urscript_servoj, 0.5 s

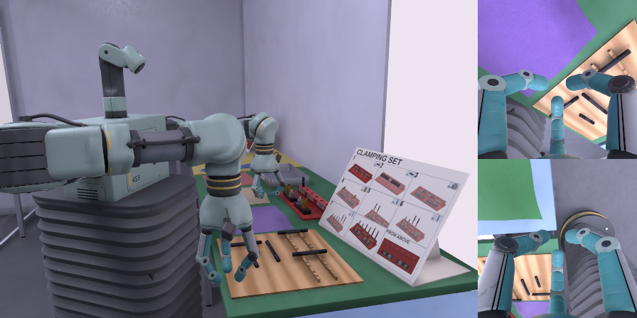R joints 109 53 -105 104 -113 107 20, 481 -301 160, 0 0 -100, -100 8 0, 25, tips 0 -21 147, 18 11 147, -18 10 147. L joints 85 57 -77 127 134 -122 -56, 390 262 117, 0 0 -100, 97 23 0, 26, tips 0 21 133, 18 -11 133, -18 -11 133. Torso joints 303. Base. Camera 707 -835 486, -34 92 -20, 94 34 -3
servoj([1.9108, 0.9290, -1.8287, 1.8126, -1.9676, 1.8588, 0.3404]) # right
rq_move(209) # right
set_thumb([0.000, -0.021, 0.147]) # right
set_index([0.018, 0.011, 0.147]) # right
set_middle([-0.018, 0.010, 0.147]) # right
servoj([1.4792, 1.0032, -1.3495, 2.2171, 2.3456, -2.1233, -0.9717]) # left
rq_move(208) # left
set_thumb([0.000, 0.021, 0.133]) # left
set_index([0.018, -0.011, 0.133]) # left
set_middle([-0.018, -0.011, 0.133]) # left
set_torso([0.303])
set_base([0.000, 0.000, 0.0000])

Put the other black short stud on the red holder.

servoj([1.9114, 0.9303, -1.8284, 1.8144, -1.9675, 1.8588, 0.3412]) # right
set_index([0.019, 0.010, 0.147]) # right
servoj([1.4900, 0.6889, -1.4712, 2.1765, 2.2224, -2.0256, -0.5944]) # left
set_middle([-0.019, -0.010, 0.133]) # left
set_base([0.000, 0.000, -0.0001])
